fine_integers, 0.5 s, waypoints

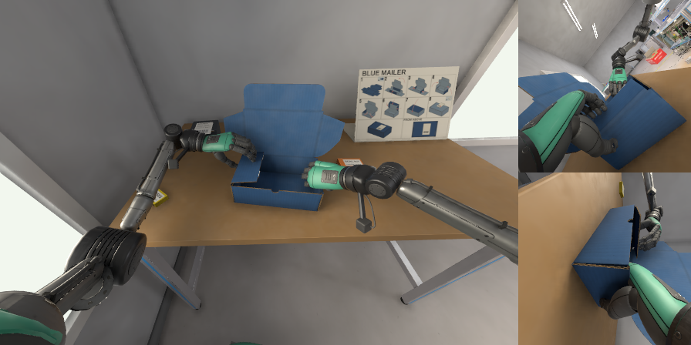R 582 -79 27, 70 -1 -71, 4 100 3, 3, tips 10 39 123, 22 57 124, 3 58 125, -13 60 122, -27 61 109. L 586 155 81, 21 -62 -76, 8 78 -62, 57, tips 15 -12 124, 21 -83 125, 4 -83 125, -13 -82 122, -28 -83 109. Base. Camera 154 17 419, 75 15 -65, 18 -98 -3
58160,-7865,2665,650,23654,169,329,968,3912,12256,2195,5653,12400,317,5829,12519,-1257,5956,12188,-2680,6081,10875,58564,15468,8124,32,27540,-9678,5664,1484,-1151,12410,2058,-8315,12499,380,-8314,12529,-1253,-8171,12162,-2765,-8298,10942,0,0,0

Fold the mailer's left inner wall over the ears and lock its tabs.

58250,-8198,1745,577,23602,248,23,1978,7350,10376,1997,4114,11748,434,4859,12096,-1198,5495,12036,-2679,6041,10867,58000,15033,6110,-325,29008,-4193,4377,1606,-2075,12413,2048,-7692,12498,383,-7904,12532,-1252,-7561,12163,-2771,-7774,10938,-17,-3,3
